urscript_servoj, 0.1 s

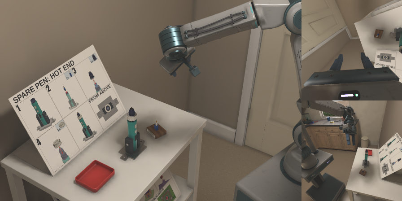R joints -10 13 35 102 -48 80 57, 488 168 327, 38 -53 -76, 8 84 -54, 56. Torso joints 483. Camera -438 1085 1151, 61 -52 -60, -65 -76 0
servoj([-0.1804, 0.2273, 0.6022, 1.7785, -0.8417, 1.4015, 0.9958])
rq_move(125)
set_torso([0.483])

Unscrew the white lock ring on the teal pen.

servoj([-0.2027, 0.2947, 0.5751, 1.6613, -0.7213, 1.3814, 1.2979])
